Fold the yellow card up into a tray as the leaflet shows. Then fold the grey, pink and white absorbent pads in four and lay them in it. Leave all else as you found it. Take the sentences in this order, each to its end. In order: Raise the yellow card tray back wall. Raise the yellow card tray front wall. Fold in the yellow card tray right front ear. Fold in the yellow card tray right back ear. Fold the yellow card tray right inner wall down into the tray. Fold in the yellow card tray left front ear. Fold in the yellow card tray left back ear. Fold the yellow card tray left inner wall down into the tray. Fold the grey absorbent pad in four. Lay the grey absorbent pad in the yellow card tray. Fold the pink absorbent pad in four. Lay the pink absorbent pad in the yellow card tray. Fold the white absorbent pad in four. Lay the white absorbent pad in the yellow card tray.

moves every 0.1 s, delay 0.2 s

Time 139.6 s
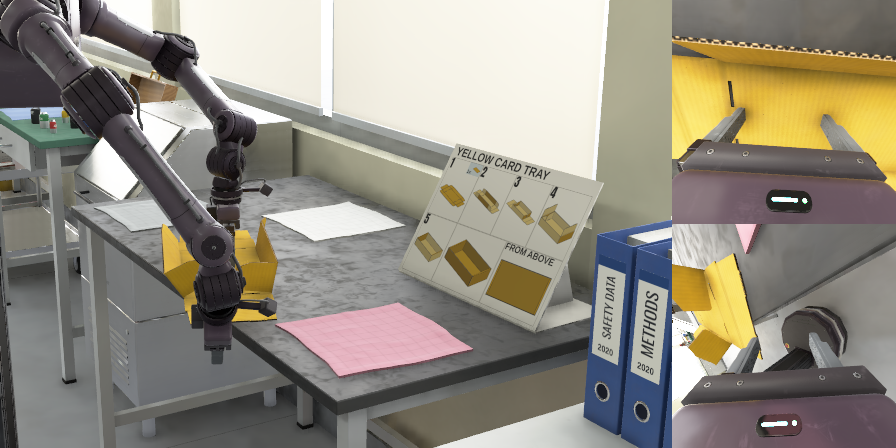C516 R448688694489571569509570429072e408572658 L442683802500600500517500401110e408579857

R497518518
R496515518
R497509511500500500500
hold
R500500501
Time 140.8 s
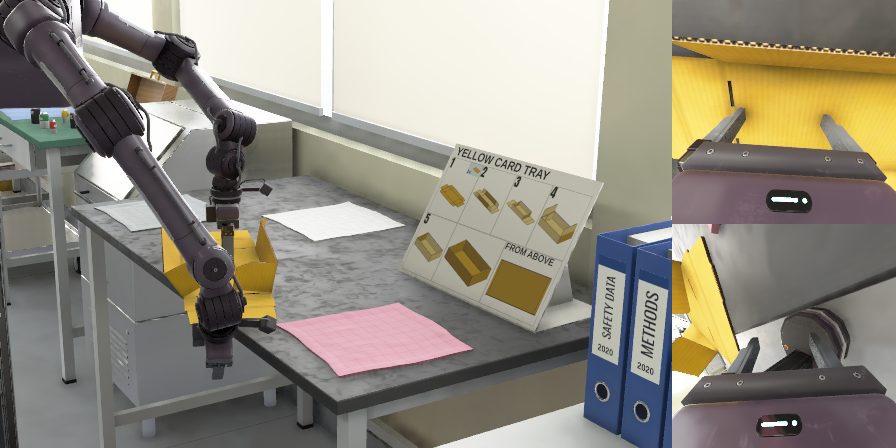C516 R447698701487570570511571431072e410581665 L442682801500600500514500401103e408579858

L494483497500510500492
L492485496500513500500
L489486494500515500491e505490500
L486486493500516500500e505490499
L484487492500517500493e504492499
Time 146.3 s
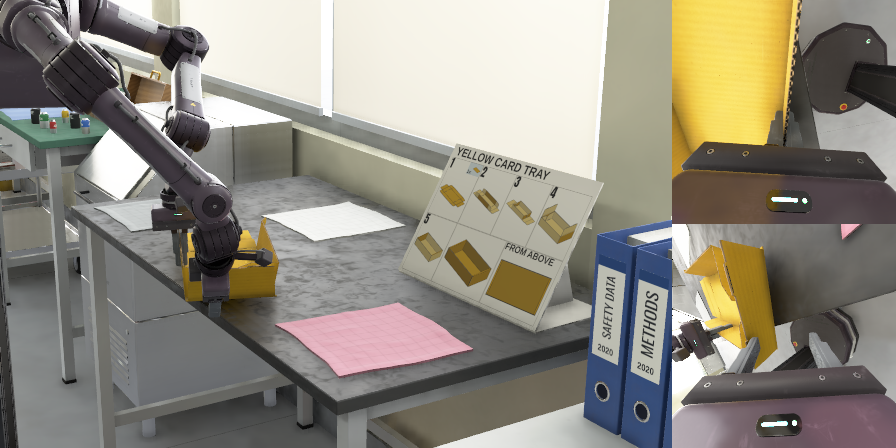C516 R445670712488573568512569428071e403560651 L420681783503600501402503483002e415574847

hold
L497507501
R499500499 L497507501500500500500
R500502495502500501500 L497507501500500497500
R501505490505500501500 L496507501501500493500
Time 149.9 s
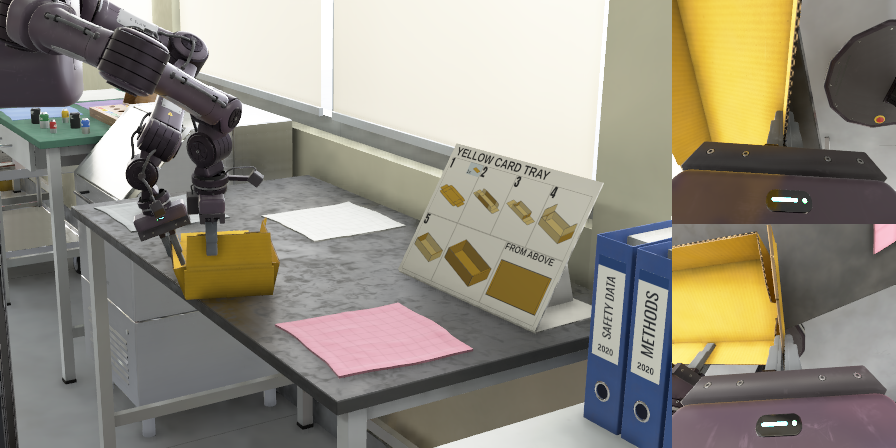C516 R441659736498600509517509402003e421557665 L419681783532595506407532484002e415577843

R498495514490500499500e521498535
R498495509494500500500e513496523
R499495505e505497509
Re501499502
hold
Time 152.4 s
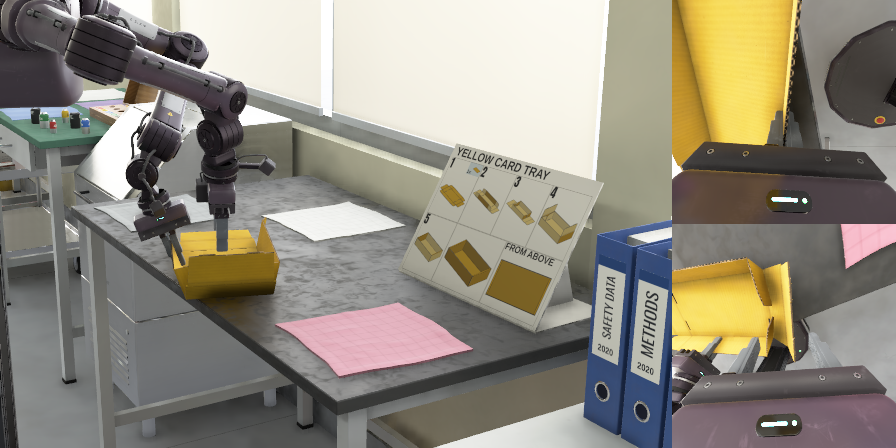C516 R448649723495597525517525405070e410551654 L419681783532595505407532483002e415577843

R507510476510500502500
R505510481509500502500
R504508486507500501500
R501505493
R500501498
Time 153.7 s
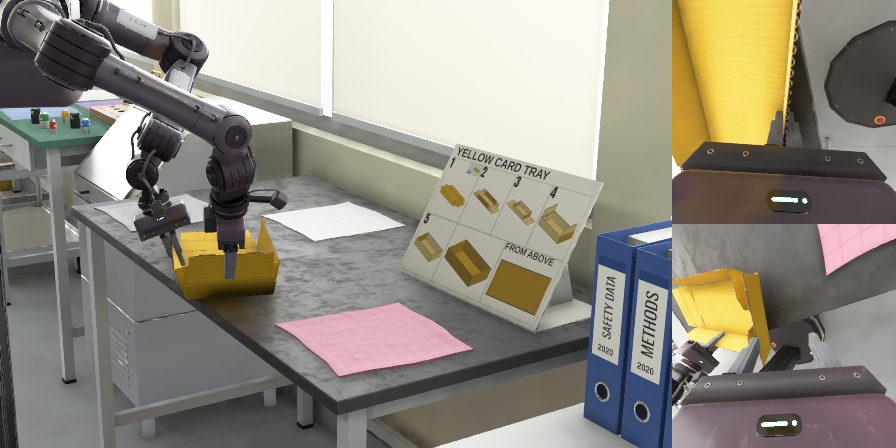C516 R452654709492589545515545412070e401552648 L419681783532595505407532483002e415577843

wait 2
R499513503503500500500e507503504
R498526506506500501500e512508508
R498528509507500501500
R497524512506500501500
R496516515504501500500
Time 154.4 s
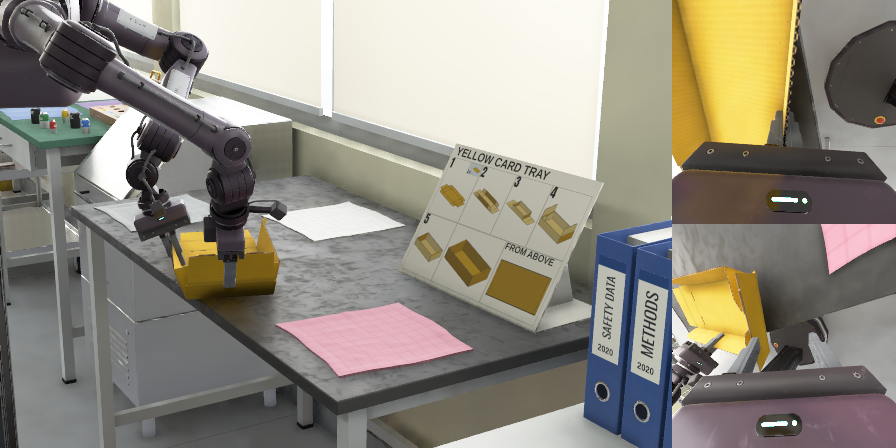C516 R452660710491587549515550414070e404554650 L419681783532595505407532483002e415577843

R496506518503501500500
R496497519500500500500
R496491519496500499500
R496489520495500499500
R497489521495500499500
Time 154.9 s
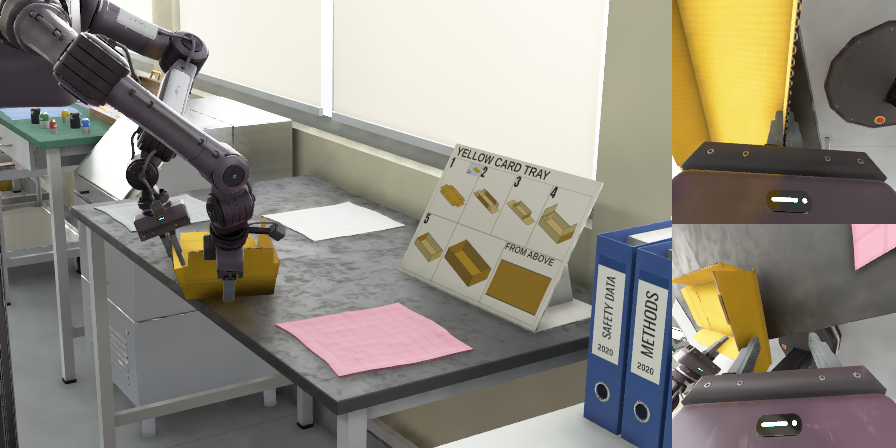C516 R450667718490583555514556418070e407558653 L419681783532595505407532483002e415577843

R496492522495500499500 L497506502500500506500
R496494523494500499496 L498506502499500510500
R496496524493500499500 L498506502498500513500
R495498524494500499492 L498505502498500514500
R495501523495500499500 L498506502498500513500
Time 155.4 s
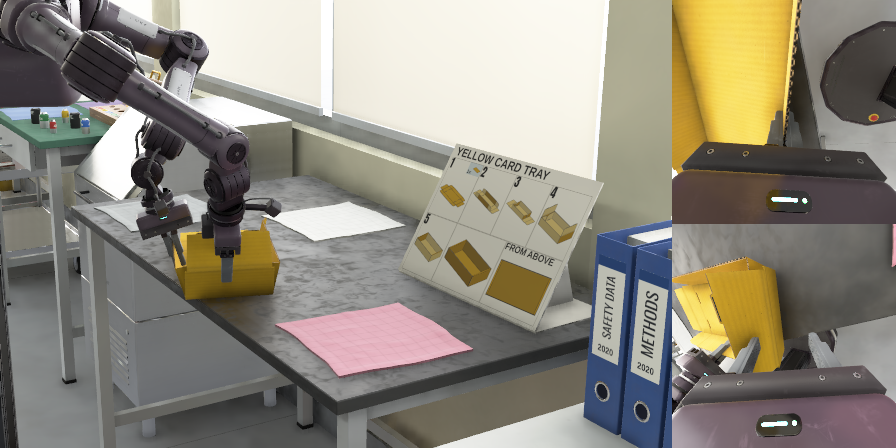C516 R449662730492589546515546413070e410558655 L419681783526596504405526483002e415576845

R495504521495500499495 L498506502498500512500
R496507519495500499500e517504517 L498506502498500510500
R496509517495499499496 L498506502499500508500
R497508514496499499500
R497509511496500500500
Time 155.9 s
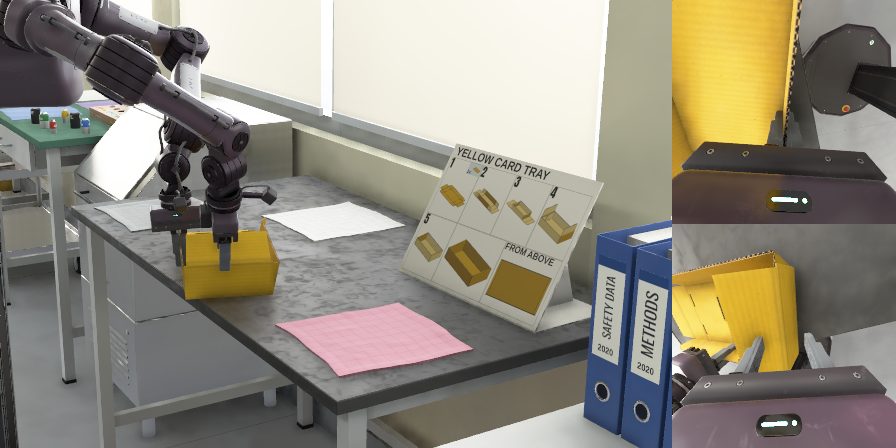C516 R447664741494593536515536408058e418560662 L420681783504600500402504482002e415574847

R497510507495500500500
R498509505496500499500
R499506502
R499503501499500500497
hold
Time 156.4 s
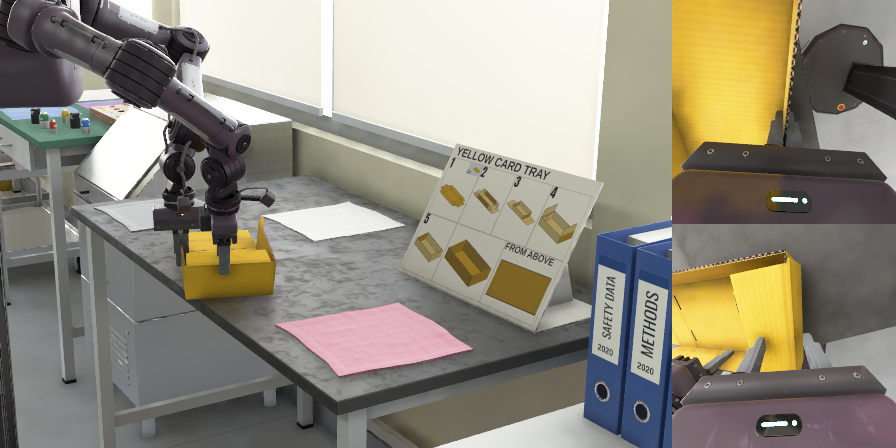C516 R446668746495596528516529406054e423562669 L420681783501600500402501482002e415574847

hold
hold
hold
hold
hold
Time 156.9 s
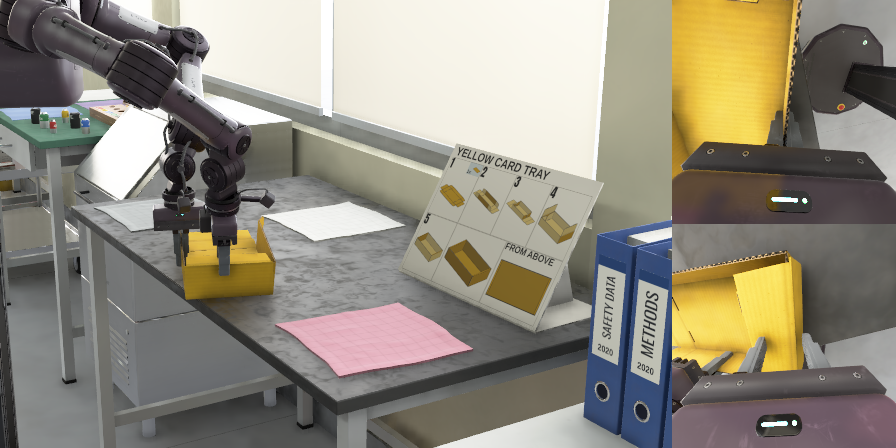C516 R446669746495596528516528405051e423563669 L420681783501600500402501482002e415574847

R499501502497500500493
R499502505495501499491
R499504504494501499500
R499507504493500499495
R499510503492500499500
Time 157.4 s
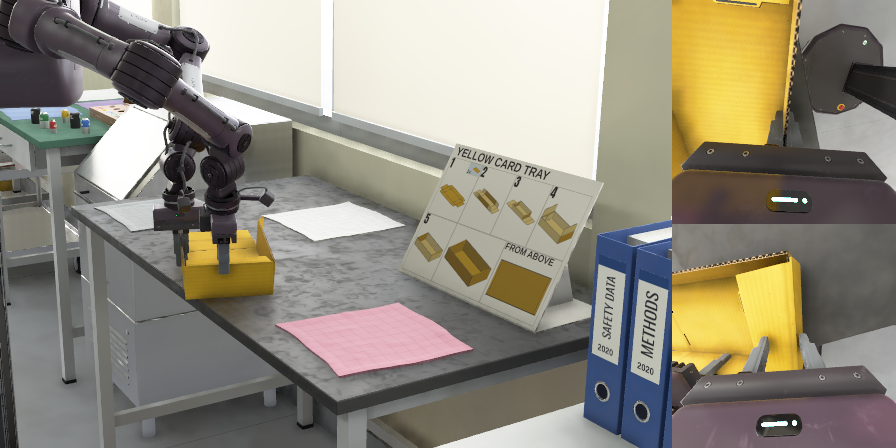C516 R446669747496597523516523404043e425563671 L420681783501600500402501482002e415574848

R499512504492500499492 L497505501
R499512503492500499500
R498514504493500499490
R498515503495500499500
R498515503497500499490
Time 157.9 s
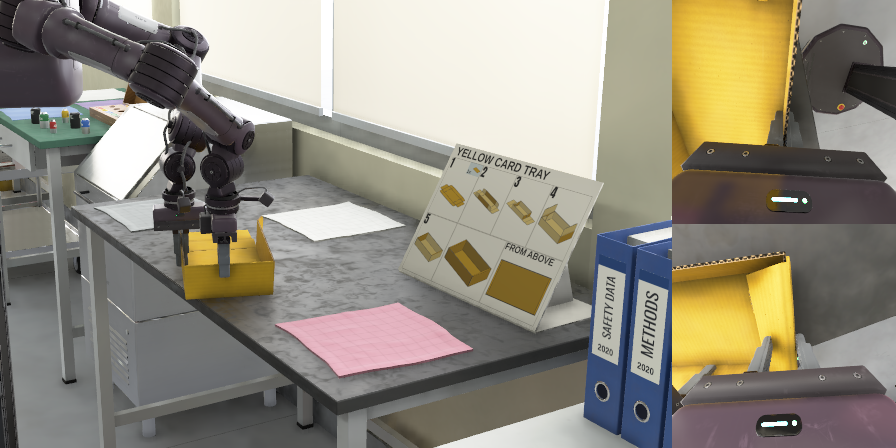C516 R446673745499600505517505402030e430564680 L420681783501600500402501482002e415574848

R498514502
R497514501502501501490 L498505500500501501500
R498515500501501501490
R498517498500501500490
R498518497
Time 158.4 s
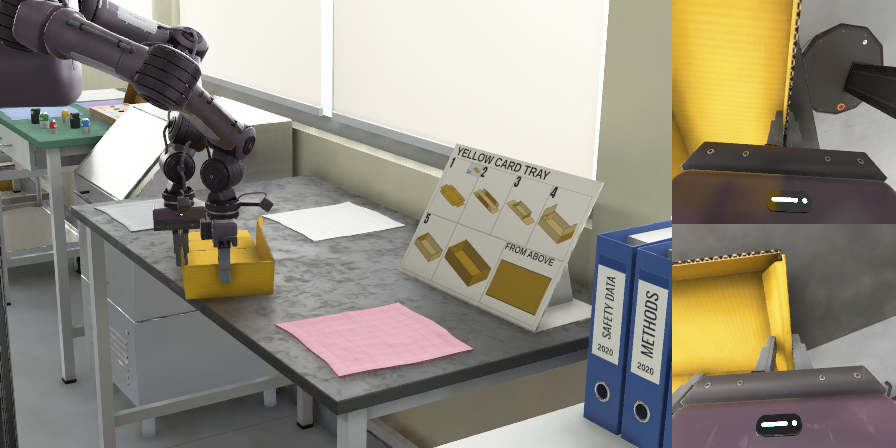C516 R446676745500600500517500401022e431566684 L420681783501600500402501482002e415574847

R498519497
R498520496499501501500
R498522496
R498523496
R498525496
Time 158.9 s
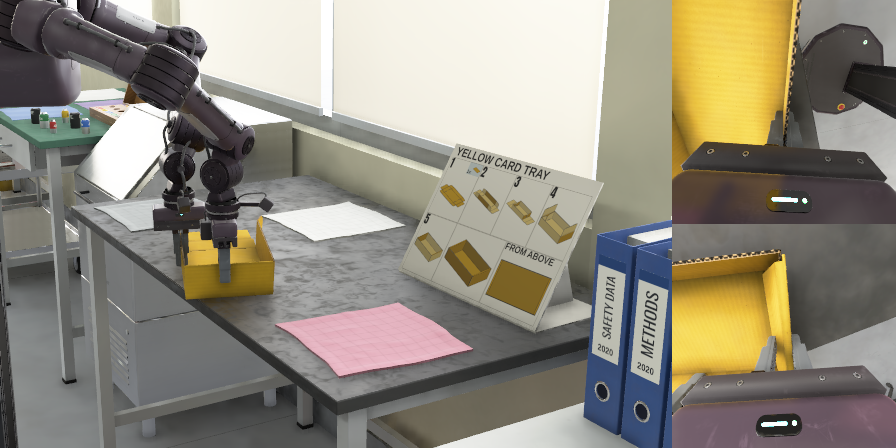C516 R446676745500600501518501402021e431566684 L420681783501600500402501482002e415574847

hold
hold
hold
R498517497
R497512498
R497506499
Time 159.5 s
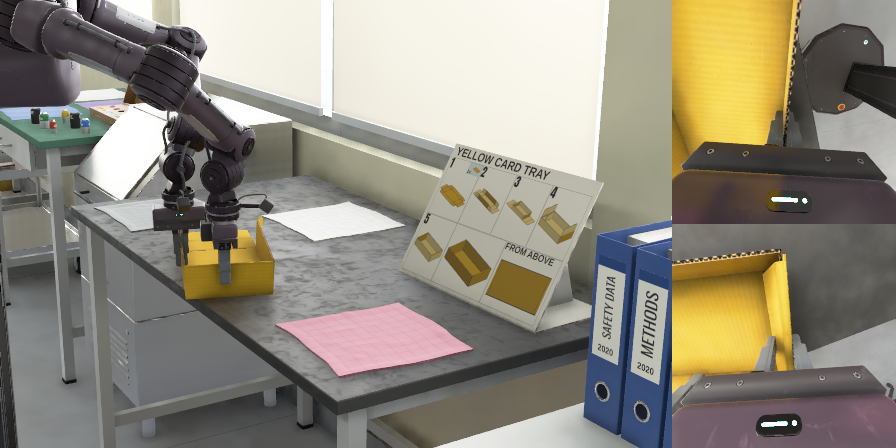C516 R447676745500600501518501402022e431567684 L420681783502600500402502482002e415574847

R497501501499501500512
R497500502
R497500504499501501518
R497502504
R498505503
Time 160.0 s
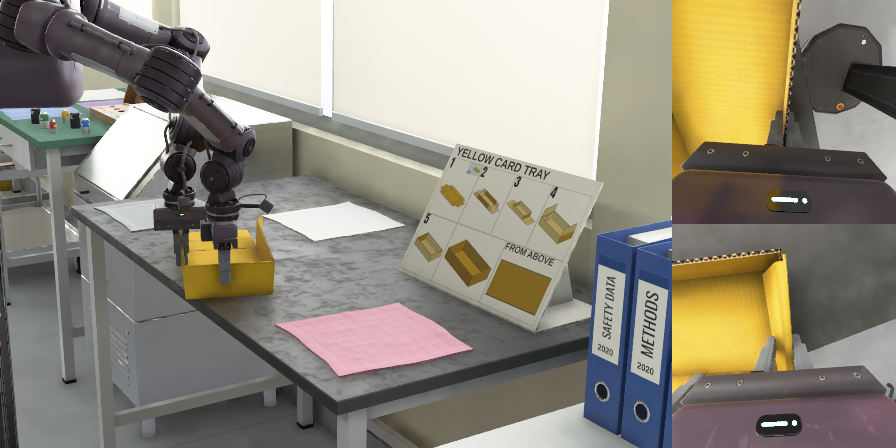C516 R446676745500600502517502402029e431567684 L420681783500600500402500482002e415574848

R499508502
R499509502
R499509502
R498509502500500500490
R498507502500500500490
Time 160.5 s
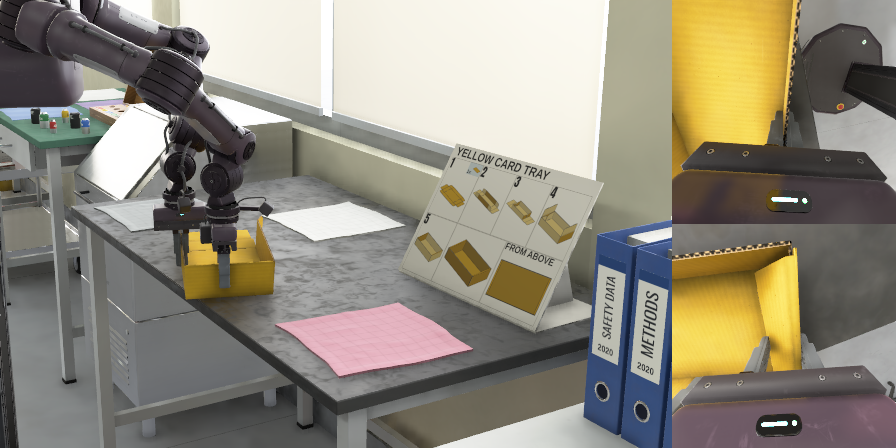C516 R446679747499600500517500401041e431568686 L420681783501600500402501482002e415574848

R499504501501500500460
R500502499
R500501497
R500501497
R500500495e501495498
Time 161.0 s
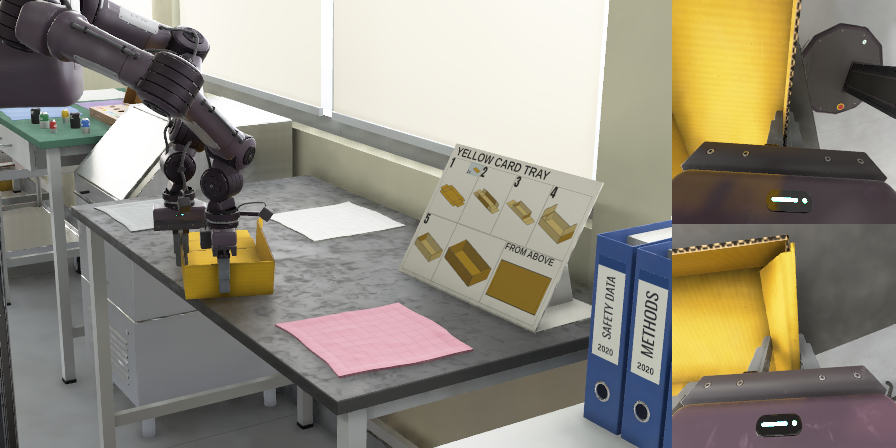C516 R446681746499600500517500401032e431569687 L420681783501600500402501482002e415574848

R500500495e501497500
R500501496
R500502497498501500500
hold
hold
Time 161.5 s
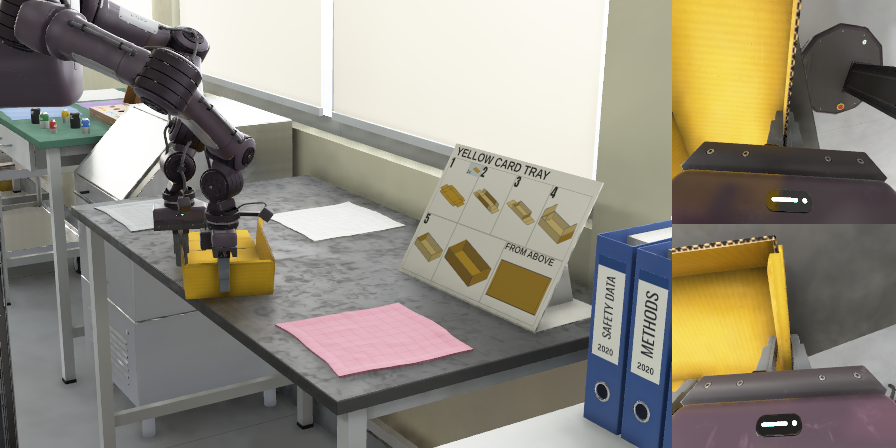C516 R446680744499600502518502402017e431568684 L420681783501600500402501482002e415574847

L498505500
R499502503500501500497
hold
hold
R499503502
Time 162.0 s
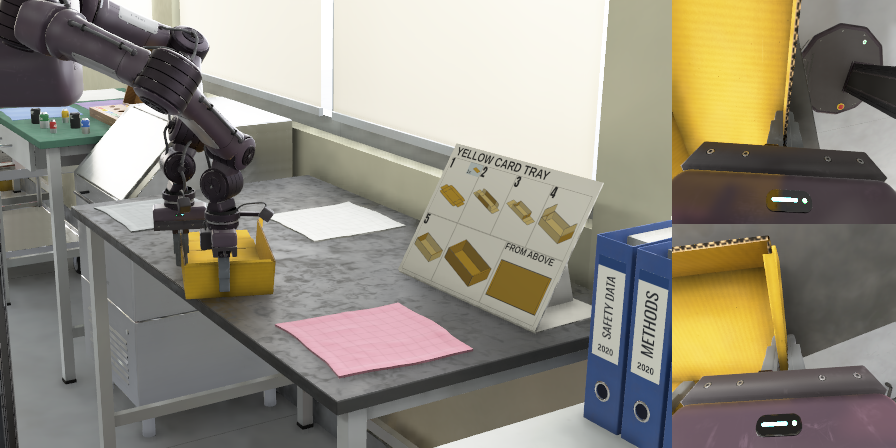C516 R446680743500600500517500402009e431568685 L420681783501600500402501482002e415574847

R499505502501501500507
R499508502
R499509503
R499511502
R498511502500501501507
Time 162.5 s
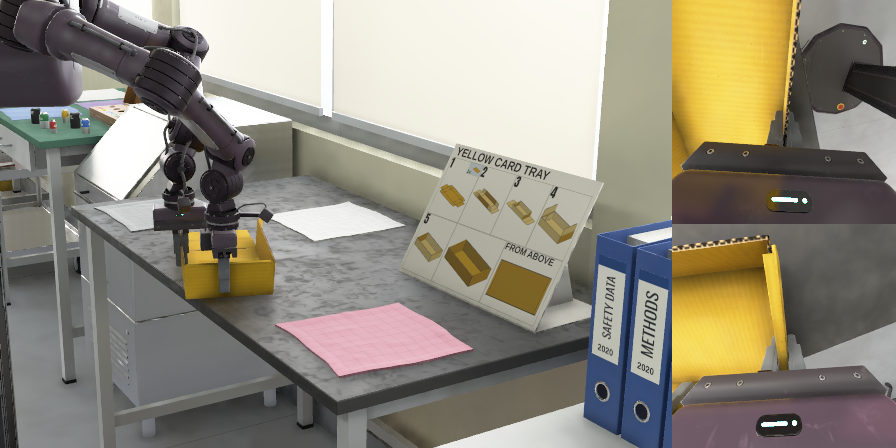C516 R446681743500600500517500402010e431568685 L420681783501600500402501482002e415574847

R498510502
R498507502501501500500
hold
hold
R498504502500500500516
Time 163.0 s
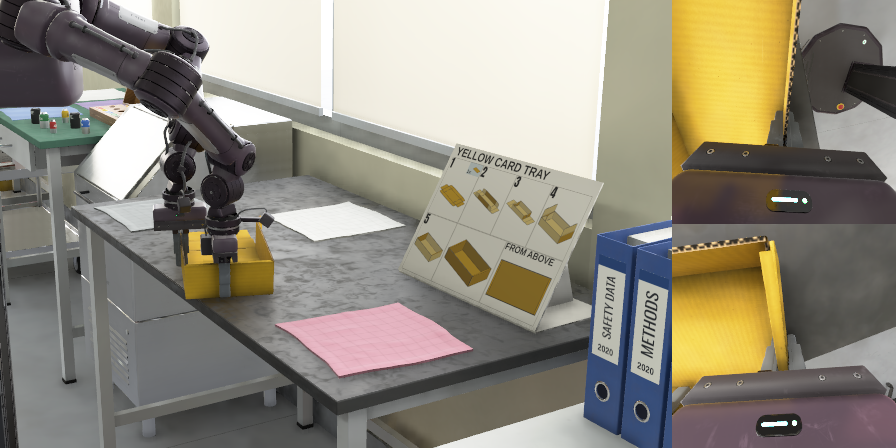C516 R446683743500600500517500401010e431569686 L419681783501600500402501482002e415574848

hold
hold
hold
R498497505
R498487504
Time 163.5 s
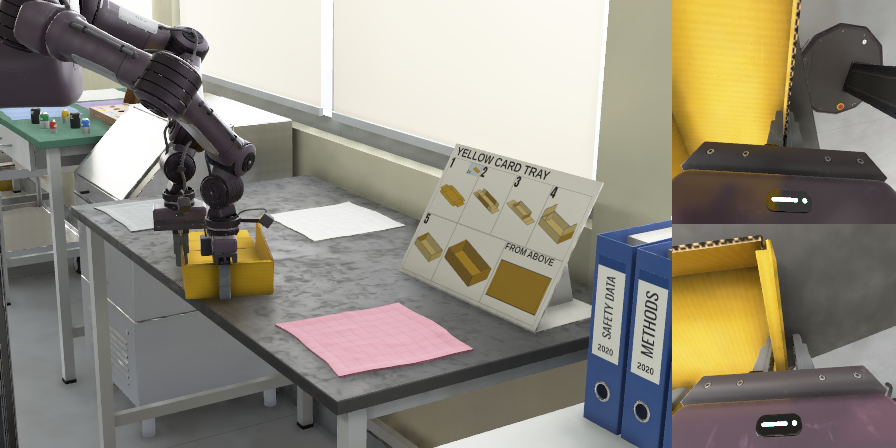C516 R446683742500600499517499401024e431569686 L419681783501600500402501482002e415574848

R501475501
R502468500
R503467500
R504468500
R503475501500501500474
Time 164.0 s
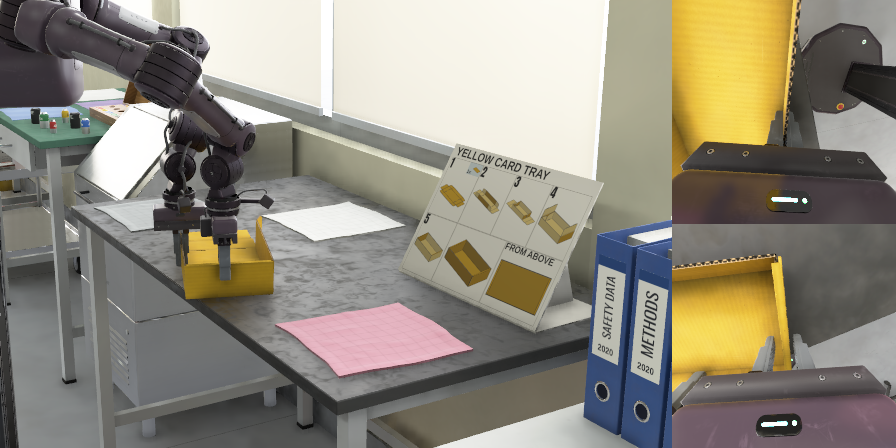C516 R447672744500600500517500401026e431565683 L420681783501600500402501482002e415574847

R501486501
R500494501
R500498500
hold
hold
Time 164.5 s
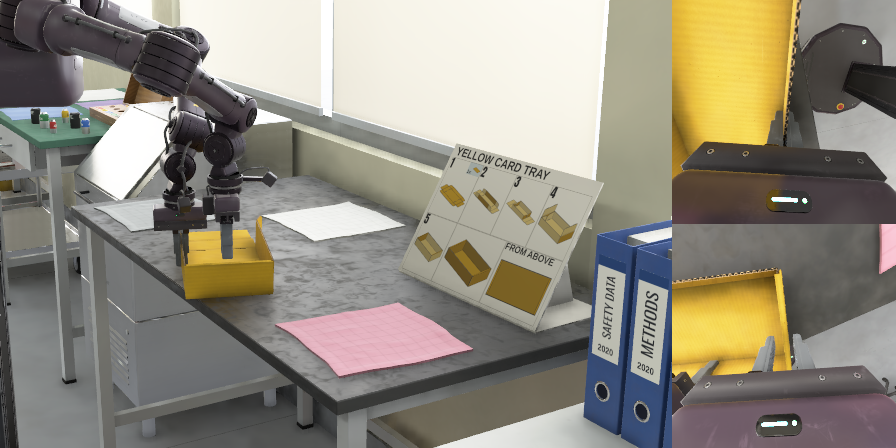C516 R448663744500600500516500401019e431560680 L420681783501600500402501482002e415574847

hold
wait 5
R499500499
hold
hold
hold
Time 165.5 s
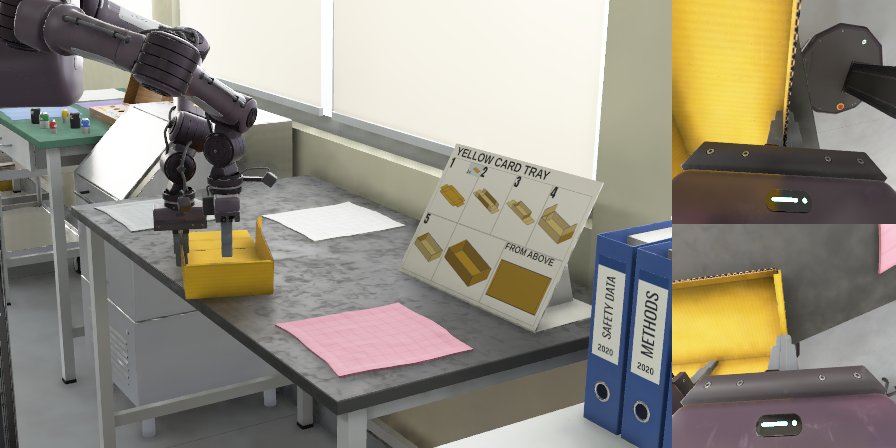C516 R448663743500600500516500401000e431560680 L420681783501600500402501482002e415574847

R499505501
R499510501
R499510501
R499508501
R499506501
R500508500
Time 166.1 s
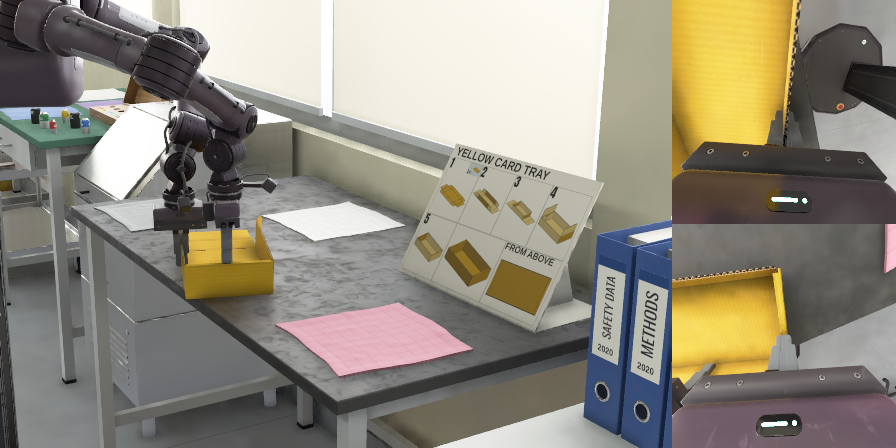C516 R448666744500600500516500401000e431561681 L420681783501600500402501482002e415574847

R500509500
hold
hold
hold
hold
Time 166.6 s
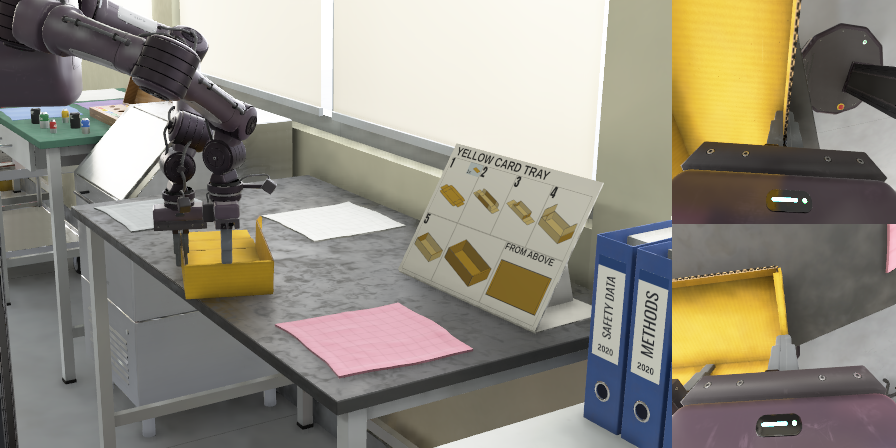C516 R448666744500600500516500401000e431562682 L420681783501600500402501482002e415574847

R500500500500500500512 L498502499500501501500
R500493500501500500530e501493498 L499500499
R499486500501500500500
R498483500500499500540 L498499499
R500487502500498500540 L497499498500499500500
